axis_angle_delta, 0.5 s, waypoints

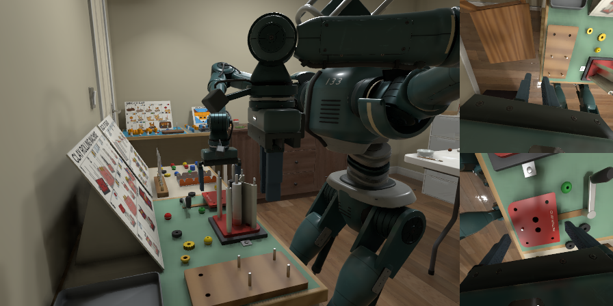R 396 -131 63, 0 -1 -100, 100 1 0, 110. L 454 371 225, 0 -1 -100, -17 -99 1, 22. Base. Camera 633 746 372, -29 -93 -22, -95 30 -1

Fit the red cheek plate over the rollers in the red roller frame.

right position: 0.0 0.2 -3.7
left rotation: 0.35 -0.81 -0.47 0.2
base: 0.0 0.0 0.0
